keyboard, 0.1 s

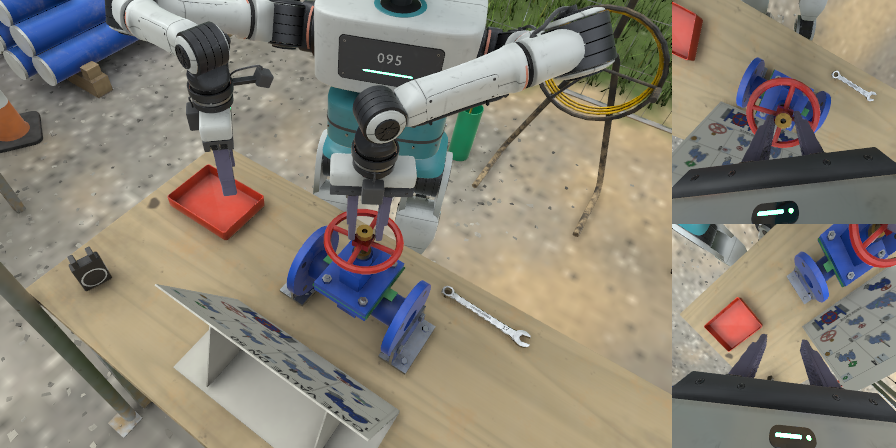R -182 652 638, 0 100 0, 18 0 -98, 62. L 70 679 531, 0 100 0, 100 0 -2, 37. Base. Camera 962, 2 78 63, 100 -3 0

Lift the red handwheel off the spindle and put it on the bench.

L> a1 e12
